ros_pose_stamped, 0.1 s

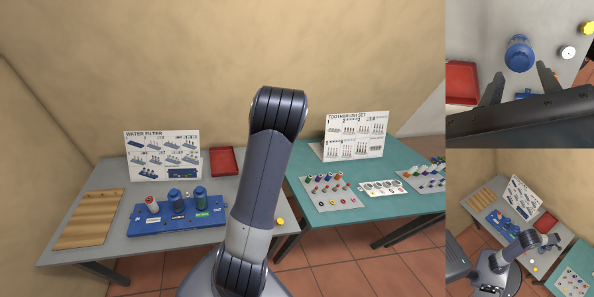R 286 -359 170, 0 1 -100, -99 16 0, 55. Base. Camera 6 99 790, 58 -46 -67, -63 -78 0
pose: {position: {x: 0.2862, y: -0.3593, z: 0.1704}, orientation: {x: -0.648, y: 0.761, z: 0.004, w: 0.003}}
gripper: {position: 0.0546}
base: {forward: 0.0000, left: 0.0000, turn_left: 0.000}

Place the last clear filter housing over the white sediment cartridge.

pose: {position: {x: 0.2850, y: -0.3614, z: 0.1638}, orientation: {x: -0.656, y: 0.755, z: 0.002, w: 0.003}}
base: {forward: 0.0000, left: -0.0002, turn_left: 0.000}
